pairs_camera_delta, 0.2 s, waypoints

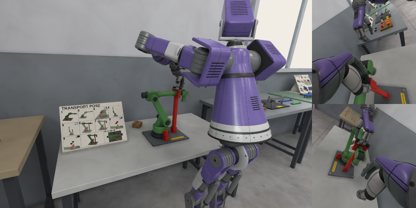R 376 -148 1314, 0 96 29, -100 0 -1, 41, tips 15 19 124, 24 75 125, 6 75 126, -10 40 66. L 176 -120 1204, -5 96 28, -54 21 -81, 31, tips 15 -24 124, 24 -70 125, 6 -70 125, -10 -42 58. Base. Camera 614, 4 -96 -29

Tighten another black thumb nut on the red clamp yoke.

R: position x=+0 y=+1 z=+0 grip=+1 thumb thumb_x=+0 thumb_y=+0 thumb_z=+0 middle middle_x=+0 middle_y=+0 middle_z=+0 ring ring_x=+0 ring_y=+0 ring_z=-1 | L: position x=+0 y=+1 z=+0 rotation rx=+0.5 ry=-18.3 rz=-5.8 grip=+1 thumb thumb_x=+0 thumb_y=+1 thumb_z=+0 index index_x=+0 index_y=+0 index_z=+0 middle middle_x=+0 middle_y=-1 middle_z=+0 ring ring_x=+0 ring_y=+1 ring_z=+5 | base forward=+0 left=+0 turn_left=+0.0
